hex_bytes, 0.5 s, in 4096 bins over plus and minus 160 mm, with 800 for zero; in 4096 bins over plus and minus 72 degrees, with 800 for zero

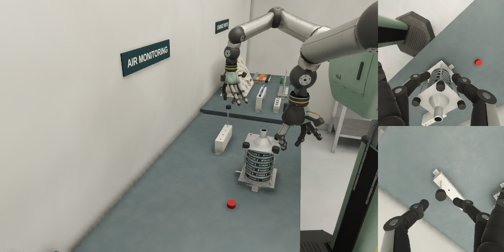R 203 460 1280, 0 100 -2, 52 -1 -85, 45, tips 0 -32 145, 23 103 129, 0 30 146, -23 100 131. L 344 443 781, 1 100 1, -92 2 -40, 40, tips 0 30 145, 23 -102 129, 0 -28 147, -23 -102 129. Base. Camera 681, 0 43 90, 100 1 0

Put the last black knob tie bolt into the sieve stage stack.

7E37FA9207E2804800CEC8008A57FF80080080080075D8028007F280E800800800800800800AF9800800800800800800800800800800800800800800800
